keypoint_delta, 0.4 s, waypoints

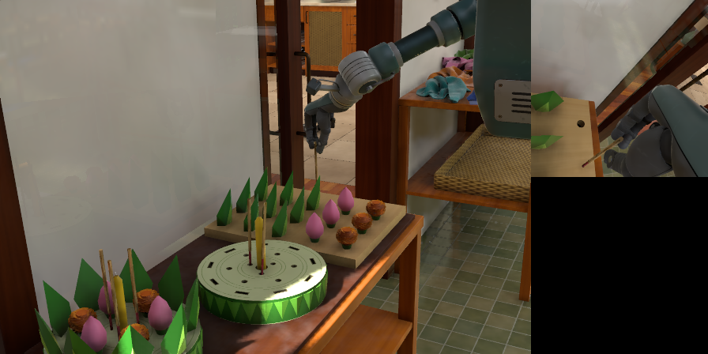R 97 443 1445, -12 99 6, -50 -11 86, 10, tips 14 30 125, 16 58 125, 4 52 124, -9 40 66, -21 39 59. Base. Camera 601, -1 34 94, 100 4 0

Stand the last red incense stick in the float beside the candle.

R500500500497500505503501495t501507499i500499500m500500500r500500500l500500500 B500500500
